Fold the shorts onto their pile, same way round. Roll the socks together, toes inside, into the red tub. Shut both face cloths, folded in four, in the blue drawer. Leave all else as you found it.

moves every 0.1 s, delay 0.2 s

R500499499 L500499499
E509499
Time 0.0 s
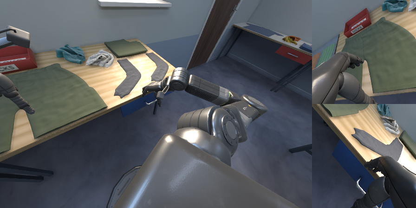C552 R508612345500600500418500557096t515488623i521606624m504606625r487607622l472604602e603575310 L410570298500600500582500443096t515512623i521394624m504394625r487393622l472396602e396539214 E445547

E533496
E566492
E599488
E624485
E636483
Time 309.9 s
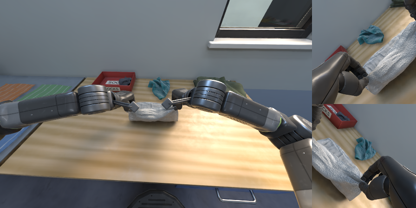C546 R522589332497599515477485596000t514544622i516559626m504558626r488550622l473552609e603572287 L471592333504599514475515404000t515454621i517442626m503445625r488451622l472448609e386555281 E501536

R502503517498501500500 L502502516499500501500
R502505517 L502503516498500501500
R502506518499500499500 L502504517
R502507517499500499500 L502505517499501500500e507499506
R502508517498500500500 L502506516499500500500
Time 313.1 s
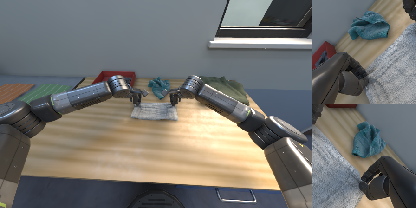C546 R525611358500600501478499598000t514543622i516559626m504558626r488550622l473552609e594578290 L473610358500600500476500403000t515454621i517442626m503445625r488451622l472448609e399562292 E501536

R500503498500505500500 L500505497500495500500e502500501
R501503498500505500500 L500503498500495500500e502500501
L500501498500497500500
Rt505527486 L500500499t504476487
Rt504520491i504480493m501491496r500501500l500502501 Lt503483492i502518493m502507497r500498500l500499500
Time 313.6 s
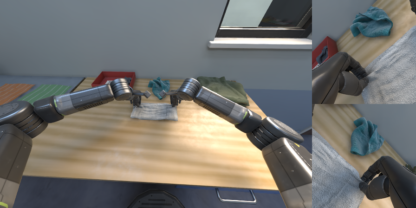C546 R525613358500600501486499599000t514543622i516559626m504558626r488550622l473552609e594579290 L473613358500600500484500401000t515454621i517442626m503445625r488451622l472448609e400562293 E501536

Rt502505499i504490497m501496498r500505500l499506501 Lt501498500i503508497m501501499r500494500l499494501
R500500500t500494502i504497499m500500499r500508500l500506500 L500500500t500509503i503501499m501497500r500492500l500493500
R500500501t498492502i501499498l501505499 L500500501t499511503i502500499m501497500r500492500l500494500
R500500502t498491501i501500498m500502499r500506500l500506500 L501500502t498515503i501499498m501494500r500493500l500493500
R500500502t498492501m500502500r500503500 L501500502t499513503r500496500l500495500
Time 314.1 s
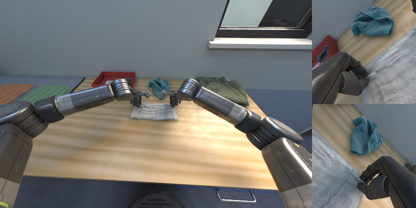C546 R525613358500600501487500599002t517541623i520559627m504558626r488554622l472556609e593579290 L473613358500600500485500401000t516455621i520441626m504444625r488446622l472444609e400562293 E501536

Rt498490501i501503499m500504500r500504500l500505500 L501500502t499515502i500495500m500493501r500495500l500494500
R500499501t498490501i500503500r500503500l500504500 L501499502t499512501m500497500
R500499501t499490501i500504501m500504500r500504500l500504500 L501500502t499513500i500495501m500496500r500495500l500495500
R500500501t499490500i499504501m500504500r500504500l500504500 L501500502m500498500
R500500501 L501500502t500510500i500495500m500496500r500495500l500495500
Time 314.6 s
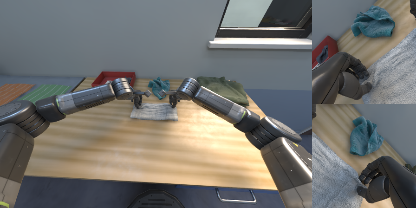C546 R525613359500600500487500599014t515532624i522561624m504561625r488562622l473563609e593579291 L473613359500600500485500401019t515471625i521438625m504436625r488437622l472435609e401562293 E501536

R500500501t500492500i500503500m500503500r500503500l500503500 Lt500508500i500496500m500496500r500496500l500496500
R500500501m500502500r500503500l500503500 L500499501t500508500i500495500m500495500r500495500l500495500
R500499501t500493501i500504500m500504500r500504500l500504500 L500499502t500507500i500495500m500495500r500496500l500495500
R500499501i500503500 L501499503t500507500i500496500m500496500r500496500l500496500
R500499501t500493500i500505500m500505500r500504500l500504500 L501499502t500506500i500495500m500496500r500495500l500495500
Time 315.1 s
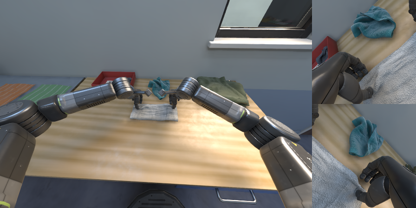C546 R525613361500600500487500599028t515523624i521566625m504566625r488567622l472569609e592579291 L473613361500600500485500401035t515481624i521431625m504431625r488431622l472429609e402562294 E501536

R500494501t500494500r500504500l500504500 L500493501t501506500i500496500m500496500r500495500l500496500
R500487500r500503500 L500487499t501504500
R500482499t500498500 L500482499t500502500
R500481499t500504500 L500482499t500495500l500499500
R500482499t500505500 L500482499t500493500
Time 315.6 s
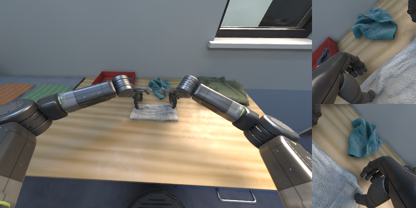C546 R525611361500600500487500599040t515516624i521571625m504572625r488572622l472574609e591578291 L473611362500600500485500401050t515489624i521425625m504425625r487424622l472422609e403561294 E501536

R502482499t501500500i500505500m500505500r500505500l500505500 L499482499t500498500i500495500m500495500r500496500l500495500
R509480496501497501500t500495500i500509500m500509500r500508500l500507500 L492480497501503500500
R518478494502495501500l500507500 L483478494502506499500
R522477492503493501500 L478476493503507499500i500499500e477490485
R522476492503493501500m500501500 L478477493503507499500e479490485
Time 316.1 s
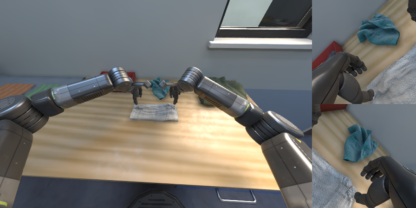C546 R526602361500600501486499599044t515517624i521576625m504576625r488577622l472579609e593574292 L472602361500600500483500401050t515486624i521421625m504421625r487420622l472418609e401558293 E501536

R522476492503493501500 L478477493503507499500e479491484
R522477493503493500500 L479477493503508499500
R522477493503492500500e521489487 L478477493503508499500
R521478493503493501500 L480477494503507499500
R514486494501495501500 L487486496502504500500
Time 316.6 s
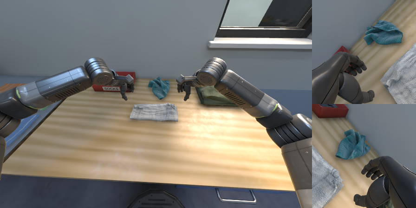C546 R537590358498600506474494596052t515514624i521580625m504580625r488580622l472582609e604570286 L461590358502600506471506404052t515487624i521420625m504419625r487419622l472417609e390553285 E501536

L495494498
R501499500500500500500
hold
hold
B500500496
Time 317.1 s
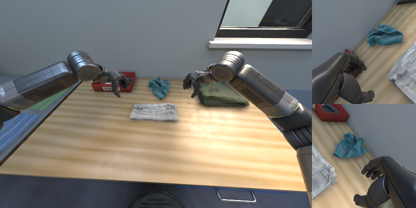C546 R543585356497600508467491594052t515514624i521580625m504580625r488580622l472582609e609567282 L456585357503600509465509407052t515487624i521420625m504419625r487419622l472417609e385552281 E501536

B502500483
B504499465
B505499449
B506498440
B507498437
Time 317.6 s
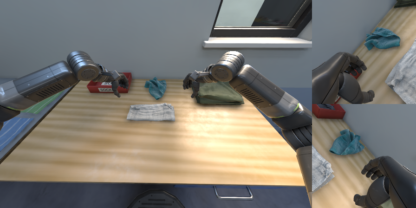C546 R543584356497600509467491594052t515514624i521580625m504580625r488580622l472582609e610567283 L456584357503600509465509407052t515487624i521420625m504419625r487419622l472417609e385552281 E501536

B506498441
B505499450
B503499464
B502500482
hold
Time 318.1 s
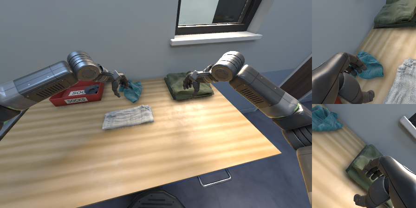C546 R543585356497600508467491594052t515514624i521580625m504580625r488580622l472582609e609567282 L456585357503600508465509407052t515487624i521420625m504419625r487419622l472417609e385552281 E501536

hold
hold
hold
hold
L492503511500496500500t500496500i500504500m500504500r500504500l500504500
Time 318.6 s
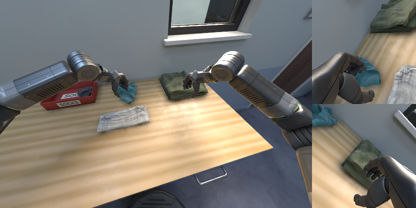C546 R543585356497600509467491594052t515514624i521580625m504580625r488580622l472582609e610567282 L456584357503600508465509407052t515487624i521420625m504419625r487419622l472417609e385552281 E501536

L482507523500491500500t500495500i500505500m500505500r500505500l500505500
L477509529500489500500i500505500m500505500r500505500l500505500
L477509529501488500500t500496500i500505500m500505500r500505500l500505500
L478509528501489500500t500497500i500504500m500505500r500504500l500504500
L478509528501489500500t500497500i500503500l500503500
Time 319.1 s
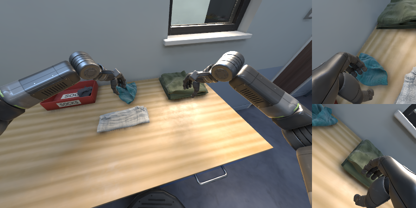C546 R543585356497600509467491594052t515514624i521580625m504580625r488580622l472582609e609567282 L450587365502600508474509404044t515483624i521424625m504424625r487424622l472422609e386553282 E501536

L478509528501489500500t500499500m499500500
L478509529501488500500t500490499i500506499m500502499
L478508529501488500500t500501500i500501500m499500500e514500512
L478508529501489501500t500494499i500504499m500503499
L478508528501489501500t500503501i500497501m500500501
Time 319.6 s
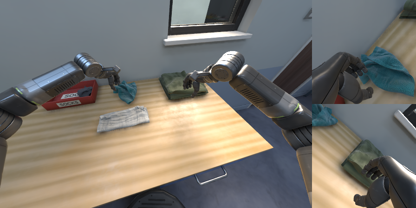C546 R543585356497600509467491594052t515514624i521580625m504580625r488580622l472582609e609567282 L438592380501600509494509401035t515478624i521429625m504428625r487428622l472426609e391555286 E501536

L480508526501490500500
L487505517501493500500
Li500499500
hold
hold
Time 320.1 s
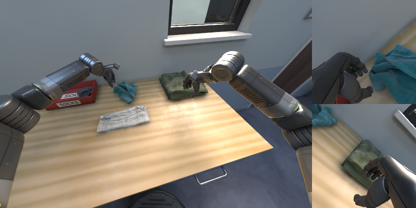C546 R543585356497600508467491594052t515514624i521580625m504580625r488580622l472582609e609567282 L428597393499600510511510401034t515478624i521429626m504429626r487428622l472426609e399556292 E501536

hold
L500499499 E502500
E518496
E547489
E576482
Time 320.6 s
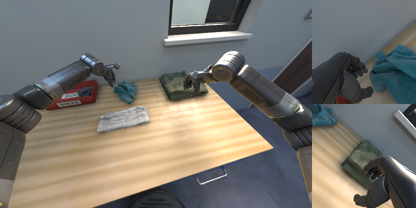C546 R544585356497600509468491594052t515514624i521580625m504580625r488580622l472582609e610567282 L429597394499599510511510401034t515478625i521429626m504429626r487428622l472426609e399556293 E501536

E592478
E587480
E560486
hold
hold
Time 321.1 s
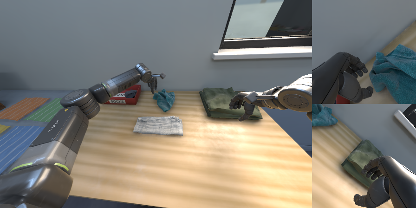C539 R589587329501600509506491599052t515514624i521580625m504580625r488580622l472582609e622569235 L497599408503599510473510404034t515478625i521429626m504429626r487428622l472426609e431558325 E524531

hold
hold
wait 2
L502515500497498501500t500499500r500501500l500501500
L504529501495496502500
L504531500i500501500
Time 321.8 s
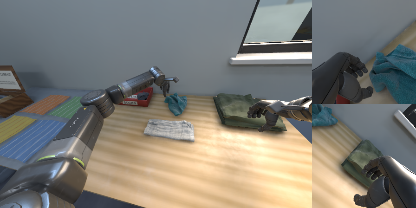C538 R596587322501600509513491599052t515514624i521580625m504580625r488580622l472582609e622570226 L510600407503599510466510406034t515478625i521429626m504429626r487428622l472426609e439560330 E528530

L501519500499499500500
L499513499
L499512499
L499513499
L500513499e503503500
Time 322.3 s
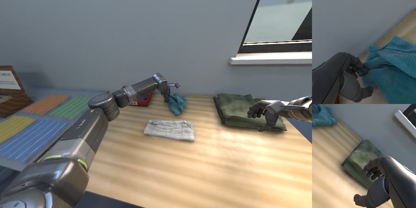C538 R596587322501600509513491599052t515514624i521580625m504580625r488580622l472582609e622570226 L511612407502600505469505405033t515477625i521429626m504429626r488429622l472426609e443564330 E528530

L500508499
Li500498500
Lt500497499i500501500m500501499r500505500l500506500
Lt500492498i500503499m500502499r500506500l500507500
Lt500499500i500500501m500501500r500504500l500504500
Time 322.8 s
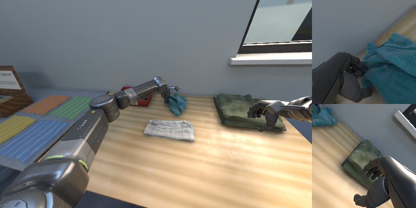C538 R596587322501600509513491599052t515514624i521580625m504580625r488580622l472582609e622570227 L512615408503600506470507405033t515477625i521431625m504429625r488429622l472426609e443565330 E528530

L499505499t501489498i500504500m500503500r500502500l500501500
Lt502479494i500510498m500506499
Lt503470489i499515496m501509498r500502500l500502500
Lt502476489i499516495m501509497r500503500l500503500
Lt501488495i499511497m500507499r500504500l500504500
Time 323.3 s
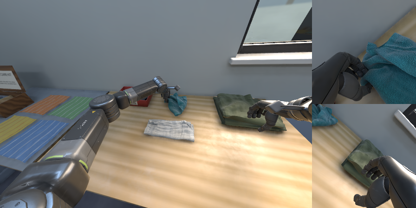C538 R596587322501600509513491599052t515514624i521580625m504580625r488580622l472582609e622570227 L512615409503600506470507405017t516465622i521434625m504432625r488434622l472432609e443565330 E528530

L499505498i500511497r500504500l500504500
hold
Lt502485493i500514496m501507498r500503500l500503500
L499505498
Lt502483491i499515495m501508497r500502500l500502500
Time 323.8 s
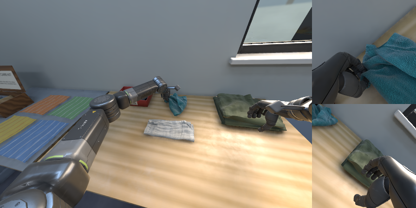C538 R596587322501600509513491599052t515514624i521580625m504580625r488580622l472582609e622570226 L512615409503600506469507405002t517455619i521438624m504438624r488439622l472437609e443565330 E528530

L499505499t502481491i499516495m500508497r500502500l500502500
Lm500508497
L499505499m500508497
Lt502480490i500517494m500509497r500501500l500501500
Lr500502500
Ll500501500
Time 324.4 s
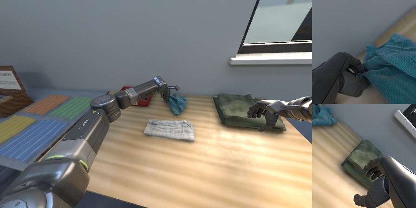C538 R596587322501600509513491599052t515514624i521580625m504580625r488580622l472582609e622570227 L512615409503600506469507405001t517455620i521439625m504439624r488442622l472440609e444565330 E528530

Lt502479489m501509496l500501500
Li498517493
Lt502478489
hold
hold
Li500518493m500510496l501501500
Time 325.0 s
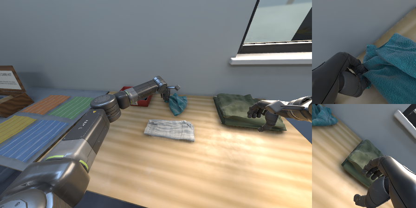C538 R596587322501600509513491599052t515514624i521580625m504580625r488580622l472582609e622570227 L512615409503600506469506405001t517455620i520439625m504440625r488444622l472442609e444565330 E528530

L499505499
L499503499
L499500499500500501500r500501500
L499496498
L499492498501500500500
L499488498
L500485497501500500500i499519493
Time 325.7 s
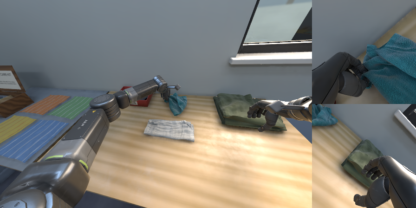C538 R596587322501600509513491599052t515514624i521580625m504580625r488580622l472582609e622570226 L512614409502600506469506405001t517455620i521439625m504440625r488445622l473443609e444564330 E528530

L500483497501500500500
L499482497502500499500t502478488
L499481497502500499500t502477488m501510496r500501500l500501500
L500479496503500499500
L502476494504500499500i499520492
